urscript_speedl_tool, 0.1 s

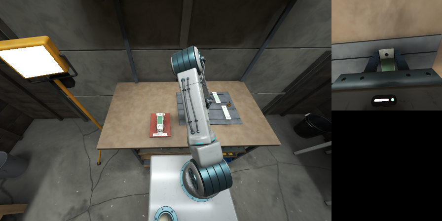R 236 766 477, -1 100 0, -100 -1 -2, 40. Base. Camera 795, 0 81 59, 100 0 0

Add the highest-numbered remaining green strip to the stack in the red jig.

speedl(in_tool([0.000, 0.000, 0.000, 0.00, 0.00, 0.00]), a=5)
rq_move(185)
set_base([0.000, 0.000, 0.00])
